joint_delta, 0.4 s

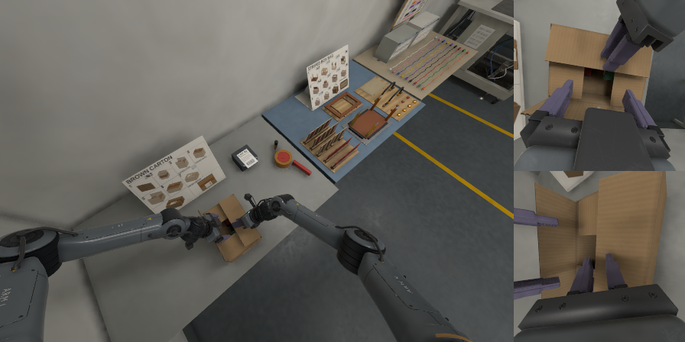R joints 38 9 -78 54 -42 3 -109, 402 93 143, -10 68 -73, 63 -53 -58, 25. L joints 54 48 -105 103 -29 -27 69, 375 158 191, 20 -29 -94, -84 -54 -1, 94. Torso joints 761. Base. Head 0 63. Camera 223 0 1035, 45 0 -89, 0 -100 0

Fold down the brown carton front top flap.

R498486493464508514487501 L467665454643656439354500 T499 B500500500
